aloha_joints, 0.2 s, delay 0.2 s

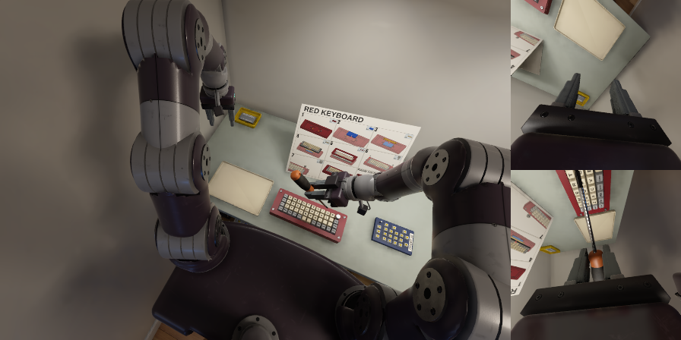R joints -4 10 65 89 77 46 -156, 362 -8 1072, 0 70 -72, -100 0 1, 26. L joints 22 23 13 100 0 44 0, 430 338 1175, 0 0 -100, -37 93 0, 56. Torso joints 892. Base. Head 24 60. Camera 5 31 1751, 45 20 -87, 41 -91 0
[0.380, 0.394, 0.232, 1.745, 0.000, 0.772, 0.003, 0.60, -0.073, 0.169, 1.129, 1.548, 1.343, 0.800, -2.715, 0.28, 0.892, 0.000, 0.000, 0.000, 0.420, 1.050]

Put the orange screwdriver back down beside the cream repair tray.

[0.370, 0.376, 0.235, 1.762, -0.005, 0.766, 0.017, 0.60, -0.057, 0.160, 1.135, 1.556, 1.339, 0.808, -2.729, 0.00, 0.892, 0.024, 0.046, 0.000, 0.419, 1.050]
